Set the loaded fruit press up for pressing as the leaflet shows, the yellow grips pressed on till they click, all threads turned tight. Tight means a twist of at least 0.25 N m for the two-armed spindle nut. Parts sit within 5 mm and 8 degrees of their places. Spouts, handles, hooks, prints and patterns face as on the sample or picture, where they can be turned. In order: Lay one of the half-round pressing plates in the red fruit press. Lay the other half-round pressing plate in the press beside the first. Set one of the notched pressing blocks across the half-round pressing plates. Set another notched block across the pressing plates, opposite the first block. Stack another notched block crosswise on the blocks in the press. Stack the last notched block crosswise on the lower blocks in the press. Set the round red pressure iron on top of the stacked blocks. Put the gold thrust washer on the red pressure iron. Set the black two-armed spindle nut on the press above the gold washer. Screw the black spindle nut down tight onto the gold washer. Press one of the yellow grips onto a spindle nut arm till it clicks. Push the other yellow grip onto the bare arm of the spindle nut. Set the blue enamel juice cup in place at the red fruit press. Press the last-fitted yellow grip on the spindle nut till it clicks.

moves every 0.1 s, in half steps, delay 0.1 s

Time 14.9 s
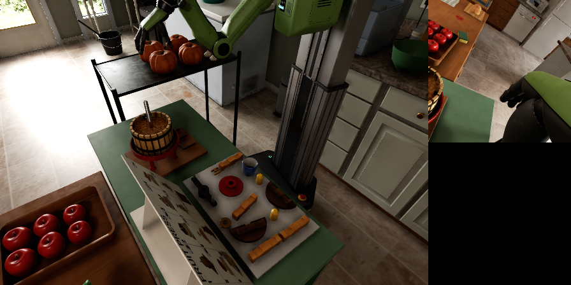C543 R443602490500600500407500463096t515488623i521606624m504606625r487607622e503611519

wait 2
Ri501500500r500489501
Ri502500500m501500500r500458494
Rm502500500r502437467
Rm502500500r503449447
Ri501500500r502477457
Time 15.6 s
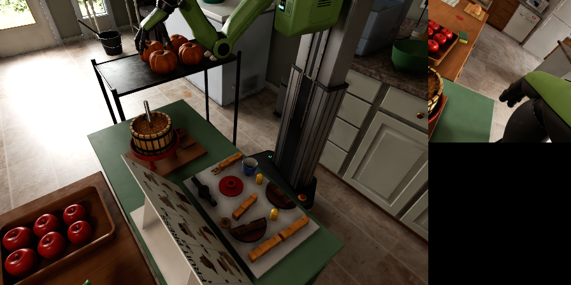C543 R443602490500600500407500463096t515488623i523605624m505606625r488563614e503611519

Rr501496479
Rr500499493
Rt500501500i500499500m500499500r500500495
R499500499t500509501i500488501m500491500
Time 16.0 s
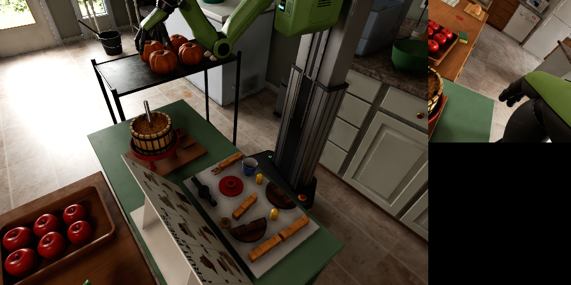C543 R443602490500600500407500463096t515488623i524605624m506606625r490540570e503611519

R497498497499500501500t500511501i500485501m500488500
Rt500515501i500487500m500488500
R499498499t500512500i500489500m500488500
Rt500513500i500488500m500488500
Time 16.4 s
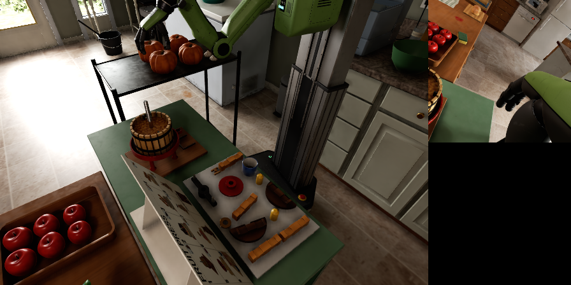C543 R442601490499600500407499463078t515499624i524591625m506595625r490540567e503611519

Rt500513500i500487500m500488500
Rt500513500i500488500m500488500
Rt500511500i500495500m500488500
R500508500t500508500i500495500m500495500e500510500
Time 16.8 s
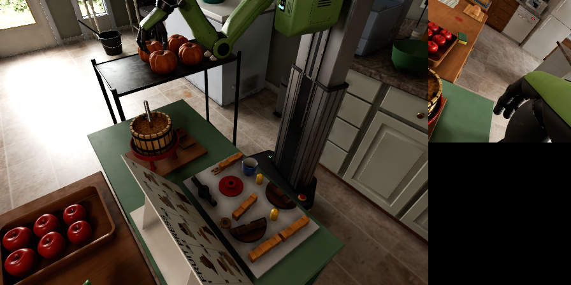C543 R442601490499600500407499463048t515515624i524576625m506580625r490540567e503611519

R500524500t500502500i500497500m500495500e500524500
R500540500t500499500i500499500m500499500e501540501
R500550500t501509498i500495499m500493498r500500499e506548503
R500552500t500502500i500499500m500498500e506550503
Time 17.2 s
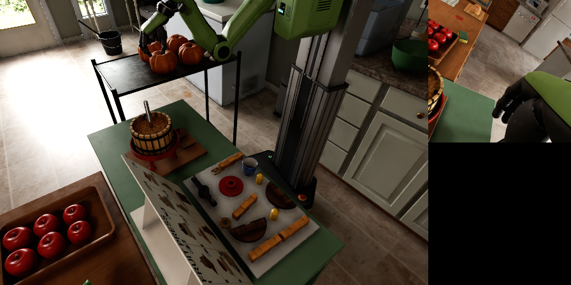C543 R442606490499600500407499463036t515521624i524571625m506572625r490540567e503615519

R500546500t501510498i500495499m500495499r500500499e503546500
R500542500t499497501i500502501m500502501r500500501e500544500
R500540500e500542500
R500534500e497538497
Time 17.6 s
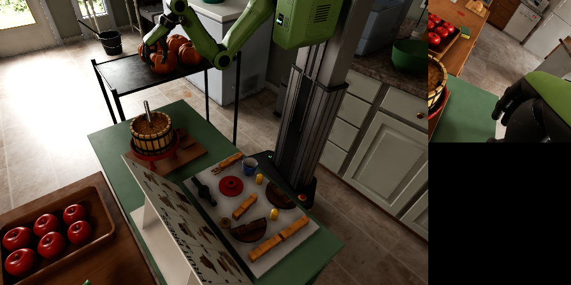C543 R442616490499600500407499463025t516528623i524568625m506568625r490540566e504625519

R500520500e494526497
Rt500499500r500500499
hold
hold
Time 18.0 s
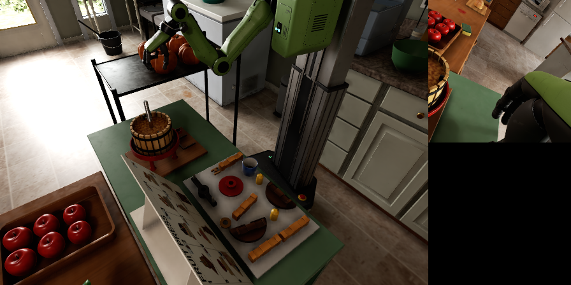C543 R442621490499600500407499463032t515523625i524571626m506571625r490540567e503631519

hold
hold
B500500502
B500500506
B500500513
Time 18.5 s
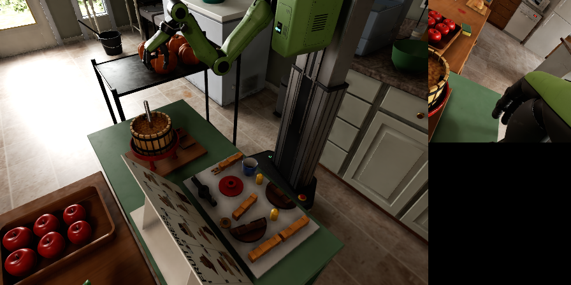C543 R442621490499600500407499463033t515523624i524571626m506571625r490540566e503631519

B500500520
R501500499 B500500527
B500500533
R500500497 B500500538
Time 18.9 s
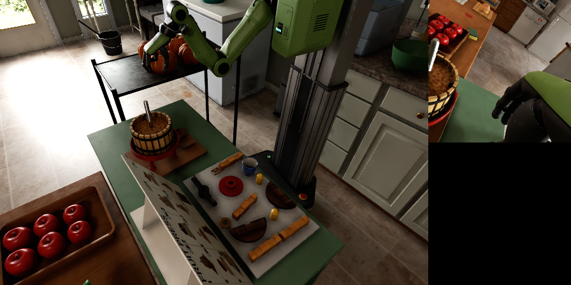C543 R443621482499600500409499458033t515523624i524571626m506571625r490540566e503631514

B500500543
B500500549
B500500555
B500500559
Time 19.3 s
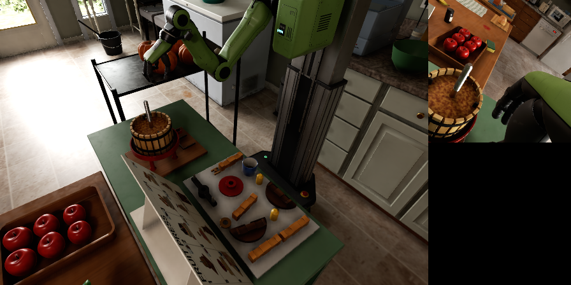C543 R448621464500600499415499447033t515523624i524571626m506571625r490540566e503630503

B500500564
R502500499 B500500568
B500500572
B500500576
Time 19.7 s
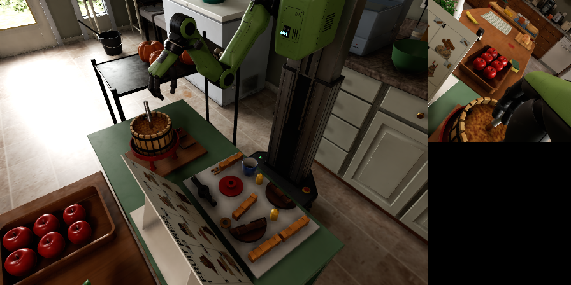C543 R458621439500600499426499432033t515523624i524571626m506571625r490540566e505630487

B500500579
B500500582
B500500584
B500500587
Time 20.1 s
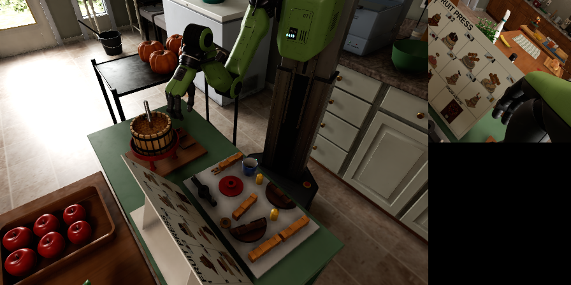C543 R477621411500600499443499418033t515523624i524571626m506571625r490540566e512630469

B500500588
R502498500500498500500 B500500590
B500500589
B500500590
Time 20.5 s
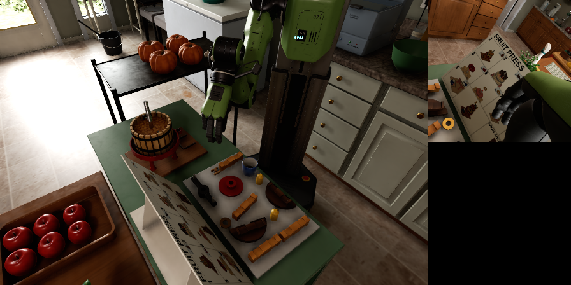C543 R505621385500600499466499406033t515523624i524571626m506571625r490540566e525630450

B500500589
R500500500 B500500589
B500500588
B500500586
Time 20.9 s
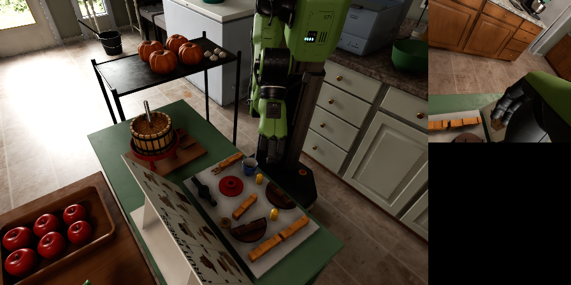C543 R540621368500600499492499400033t515523624i524571626m506571625r490540566e542630435

B500500583
B500500581
B500500578
B500500575
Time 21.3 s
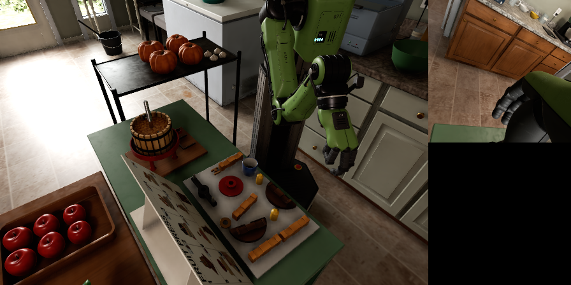C543 R576621359500600499516499401033t515523624i524571626m506571625r490540566e562630426

B500500571
B500500567
B500500562
B500500557
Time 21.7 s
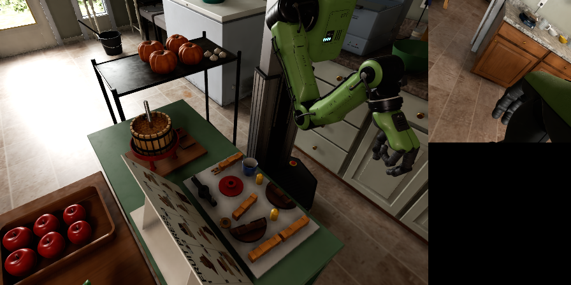C543 R607621359500600499536499407033t515523624i524571626m506571625r490540566e579630421

B500500552
B500500547
R497500500 B500500542
B500500536
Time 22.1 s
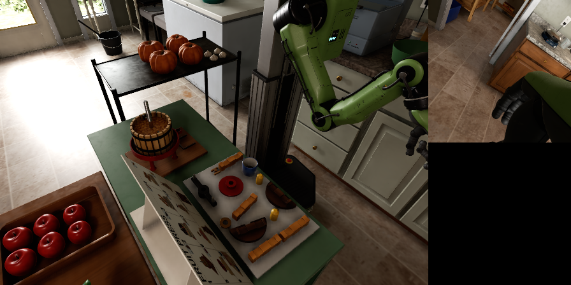C543 R630621364500600499550499413033t515523624i524571626m506571625r490540566e593630420

R498500501499500498500 B500500529
R500500500 B500500523
R500500500500500500500 B500500517
R499500498 B500500510
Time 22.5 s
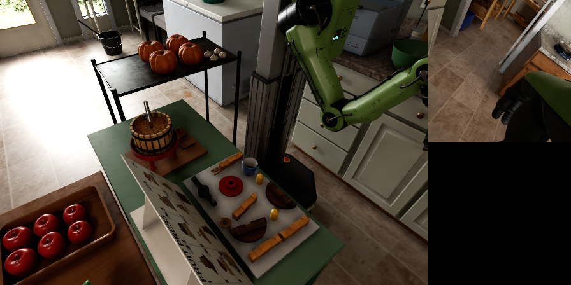C543 R642621368501600499558499418033t515523624i524571626m506571625r490540566e601631421

B500500504
hold
hold
E493499
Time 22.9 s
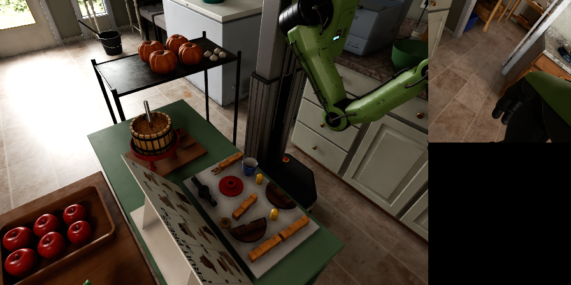C543 R645621368500600499559499419033t515523624i524571626m506571625r490540566e602631421

E473497
E442495
E408491
E378489
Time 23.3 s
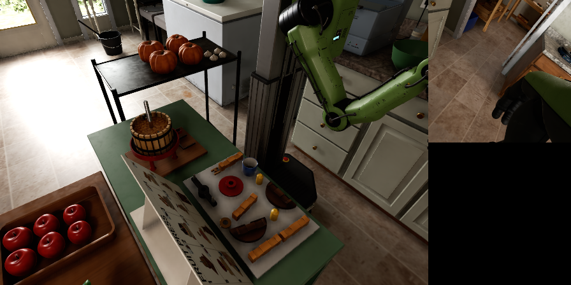C543 R645621368500600499559499419033t515523624i524571626m506571625r490540566e602631421

E357486
E347486
E349486
E363487
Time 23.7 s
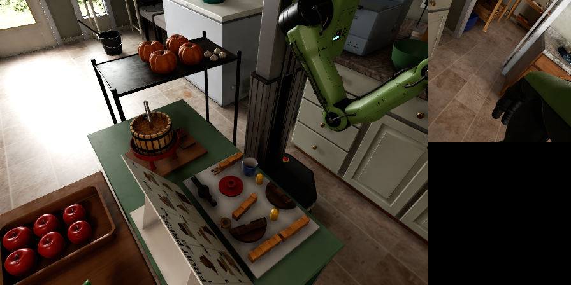C543 R645621368500600499559499419033t515523624i524571626m506571625r490540566e602631421

E388489
E421492
hold
hold
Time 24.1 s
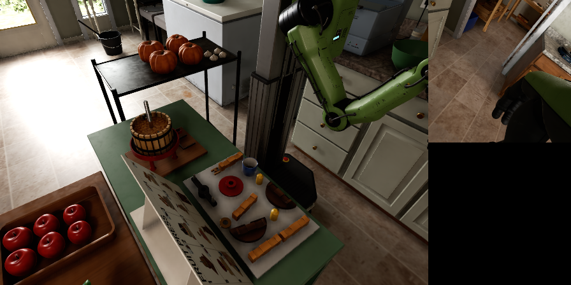C543 R645621368500600499559499419033t515523624i524571626m506571625r490540566e602631421

hold
hold
hold
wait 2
R490506500500504500500
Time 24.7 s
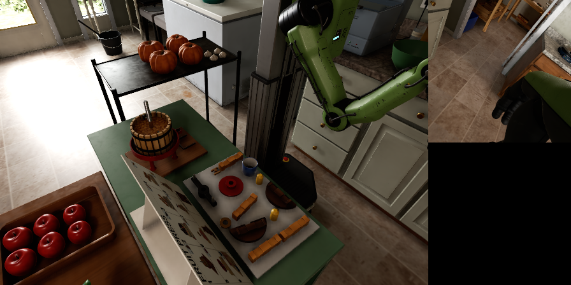C543 R645621368500600499559499419033t515523624i524571626m506571625r490540566e602631421

R478512501501510498500
R462520503501520496500
R446526505500526494500
R432536507502532493500
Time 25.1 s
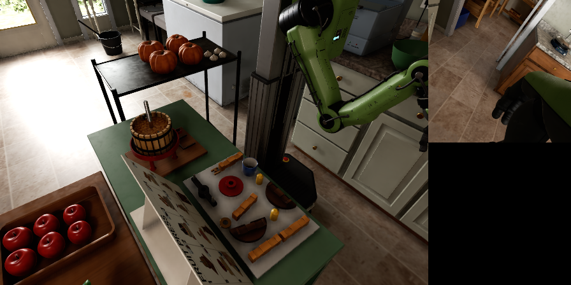C543 R639624369502600499551498414033t515523624i524571626m506571625r490540566e598633422

R424540509502536493500
R418542512502538493500
R417542512500538494500
R417542512501540496500
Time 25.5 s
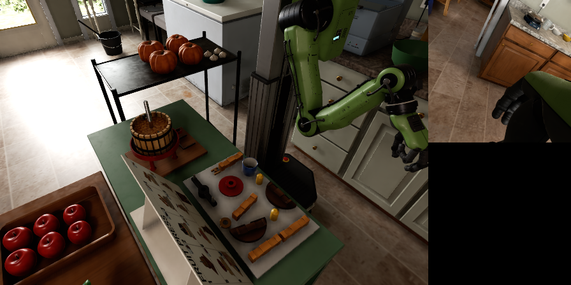C543 R624632371507600499527497404033t515523624i524571626m506571625r490540566e583641426

R417542514501540496500
R415542515499538496500
R415542515499538496500
R415542515499540496500
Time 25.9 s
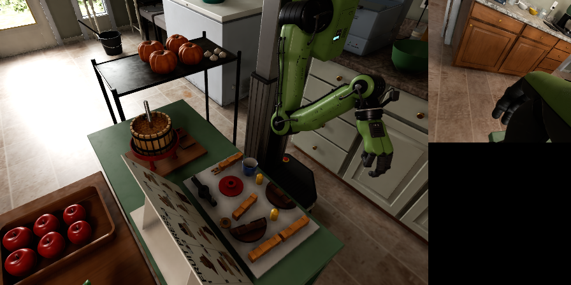C543 R607641374510599496499496400033t515523624i524571626m506571625r490540566e563646431

R416542517500540498500
R418542516500538498500
R418544516500540498500
R418544516497540497500
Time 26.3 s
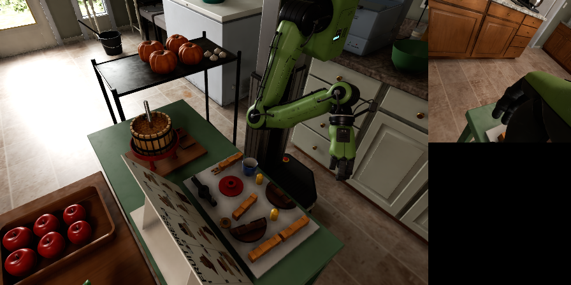C543 R589650377511599493471496404033t515523624i524571626m506571625r490540566e541644437

R419544516497540497500
R419542516498538499500
R419542516498538499500
R418542518495540497500
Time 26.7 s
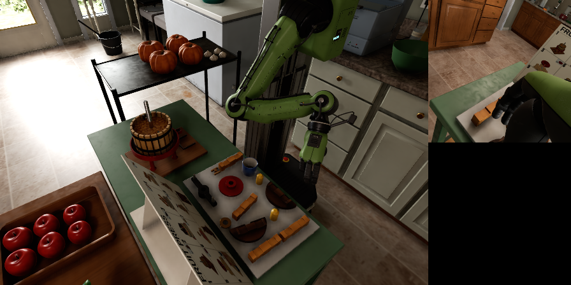C543 R573659380510599488446495416033t515523624i524571626m506571625r490540566e522637442

R418542520493540498500
R420540520493538498500
R427536520493536498500
R440528517494528500500
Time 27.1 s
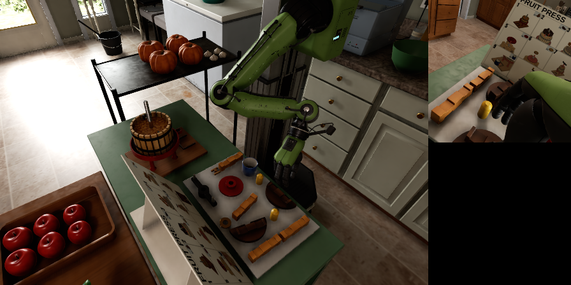C543 R556668384508598481425493435033t515523624i524571626m506571625r490540566e508626446

R456518513496520501500
R477510506498512500500
hold
R500500500
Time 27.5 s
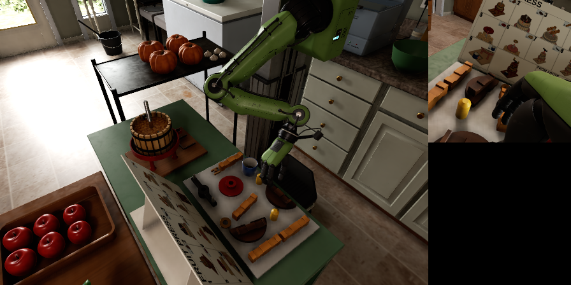C543 R548671386505597477417492445033t515523624i524571626m506571625r490540566e502621448

hold
R500500502
R503512503501498498500
R506526507505496495500
R506542509507496494500
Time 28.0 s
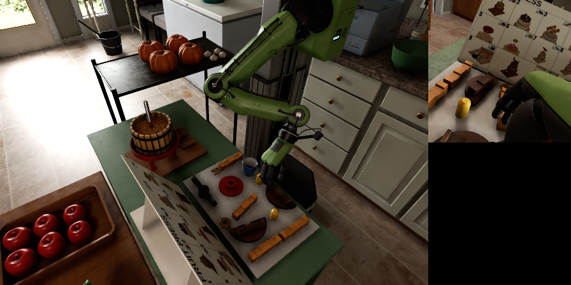C543 R548672387506597477417492445033t515523624i524571626m506571625r490540566e502621448

R504550507508496492500
R503546505507498494500
R500538502505500495500
R502526500503500497500
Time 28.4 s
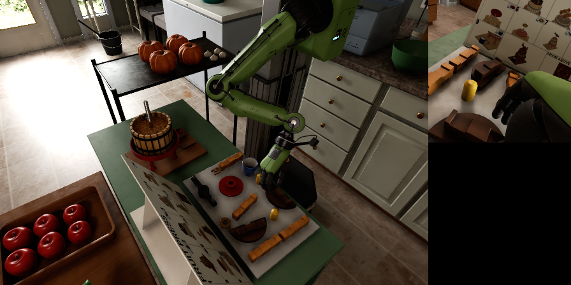C543 R549681388511598483418499443033t515523624i524571626m506571625r490540566e504625453

R500518500
R500510500
R500504500500500498500
hold
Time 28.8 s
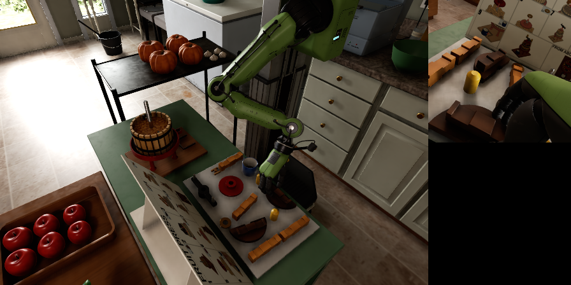C543 R549685388513598485418501442033t515523624i524571626m506571625r490540566e505626454

R500498500500500500500
hold
Rt500505500i500494500m500496500
Ri500493500m500495500
Rt500505500i500493500m500495500
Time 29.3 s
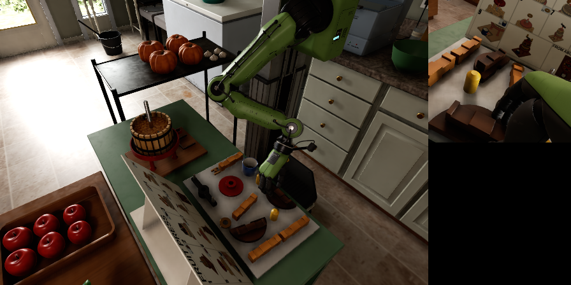C543 R549685388513598484418501443028t515525624i524568626m506569625r490540566e505626454

Rt500505500i500493500m500495500
Rt500505500i500493500m500495500
Rt500499500i500498499m500495500
Rm500497500
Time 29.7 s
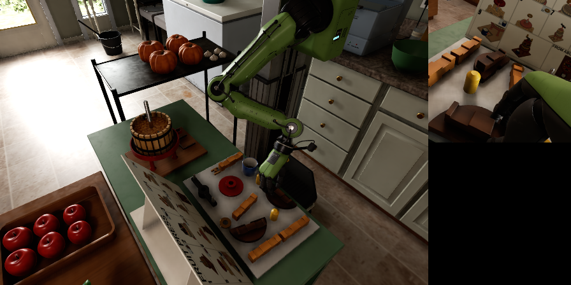C543 R549685388513598484418501443019t515528625i524562627m506563626r490540566e505626454

Rt501513496i499492497m500496498r500500499
Rt502525492i498487496m500493496r500500497
Rt503532488i497484495m500489494
Rm499488494r500500497
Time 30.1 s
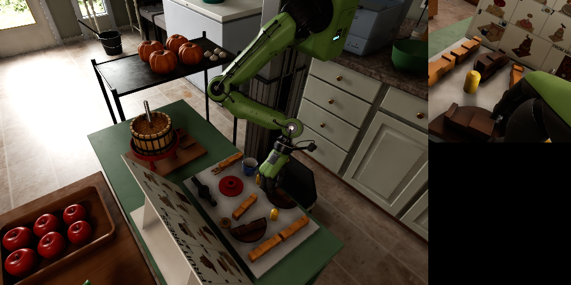C543 R549685388513598484418501443017t514529624i524560626m506562625r490540564e505626454

Ri497484494r500500497
Rt505529489
Rr500501497
hold
Rr500501497
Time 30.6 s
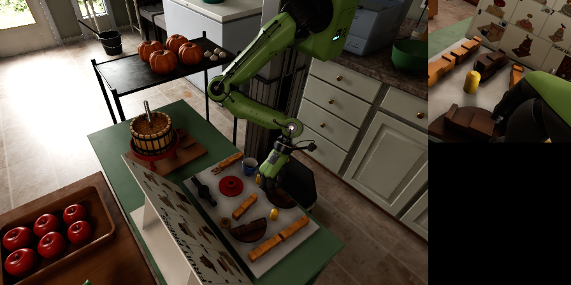C543 R549685388513598484418501443016t514530624i523560626m505562625r490541560e505626454

R502488501499500502500
R502470501497502503500
R502448500493502506500r500501498
R499436494490502509500
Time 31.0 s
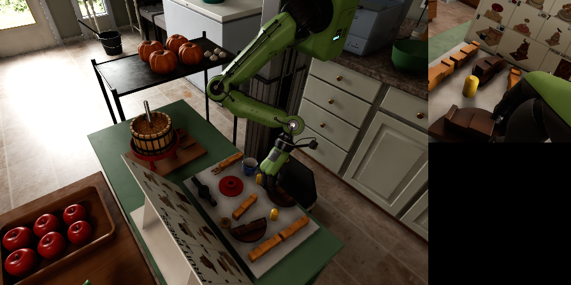C543 R549681388511598483418499443016t514530624i523560626m505562625r490541557e504625453

R488442462486494510500
R477458425482482511500
R472476404480474511500
R471484400482472509500
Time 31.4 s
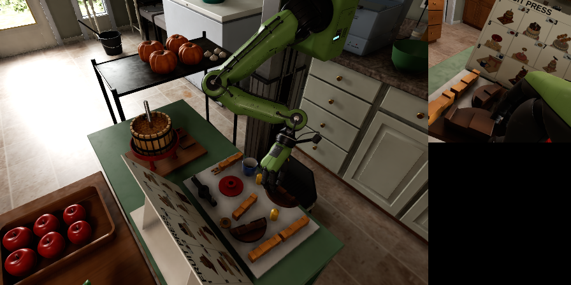C543 R546671378506596472423487438016t514530624i523560626m505562625r490542556e500617445

R473488400485470506500
R474490403486468503500
R473492410490468500500
R473494416494468500500
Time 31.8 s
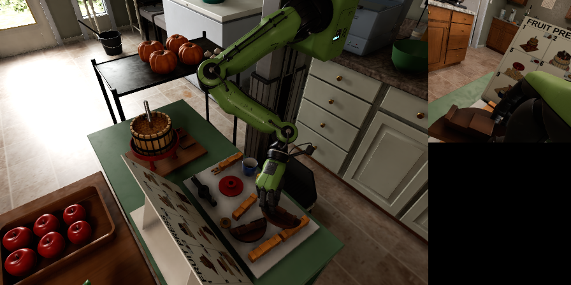C543 R541669357509593464439477424016t514530624i523560626m505562625r490542556e497601434

R475494424498470500500
R474492430500472500500
R472490437502472500500
R471490439504472499500
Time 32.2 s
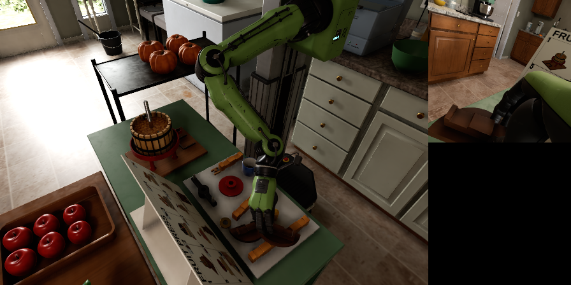C543 R535668342517592466456476413016t514530624i523560626m505562625r490542556e497587424

R468490446503474497500
R464488453505476497500t506530488r500501500
R461484460508476498500
R458478465508476498500
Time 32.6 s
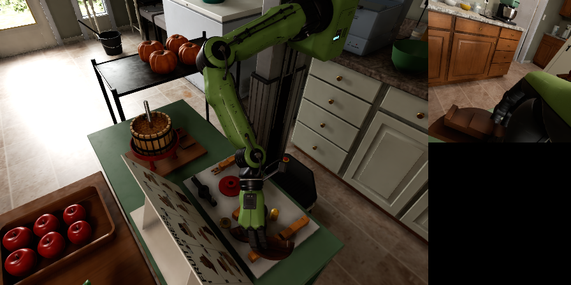C543 R528666331524593474473480406016t514530624i523560626m505562625r490543556e499580419

R455474470508478498500
R451470475508480498500
R447464478508480500500
R445458485508480500500
